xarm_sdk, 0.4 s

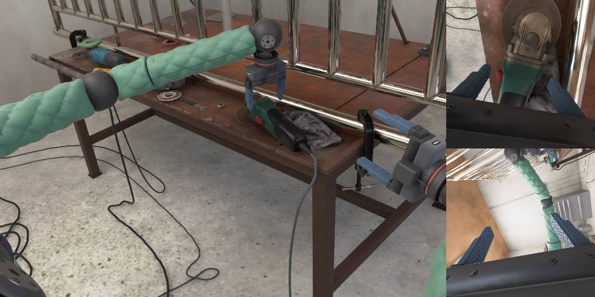R 740 -395 238, 12 98 17, -12 18 -98, 95. L 976 92 94, 4 14 -99, 96 -27 0, 95. Camera 81 -756 678, 55 66 -51, 72 -69 -11
right.set_servo_cartesian([739.6, -395.4, 238.2, -80.0, 7.9, -5.4])
right.set_gripper_position(731)
left.set_servo_cartesian([975.6, 92.2, 94.1, -180.0, -8.3, 74.2])
left.set_gripper_position(737)

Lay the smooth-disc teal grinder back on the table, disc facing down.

right.set_servo_cartesian([738.3, -395.4, 239.6, -80.0, 7.9, -5.4])
left.set_servo_cartesian([949.0, 98.9, 160.3, -180.0, -8.2, 74.2])
